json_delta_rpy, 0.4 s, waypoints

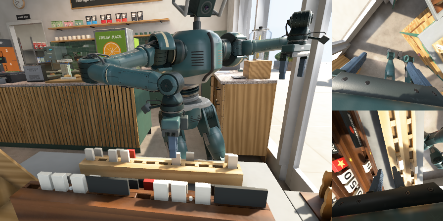R 400 -333 127, 1 -1 -100, -83 56 -1, 26. L 374 238 307, 0 0 -100, 0 -100 0, 110. Base. Camera 839 -545 414, -87 38 -30, 42 91 -5

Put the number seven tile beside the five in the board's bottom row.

{"right": {"position": {"x": -34.1, "y": 23.8, "z": -8.8}, "rotation": {"roll": 0.7, "pitch": 0.5, "yaw": -0.1}}, "left": {"position": {"x": 0.3, "y": -0.2, "z": 0.2}}, "base": {"forward": -0.6, "left": 0.1, "turn_left": 0.0}}
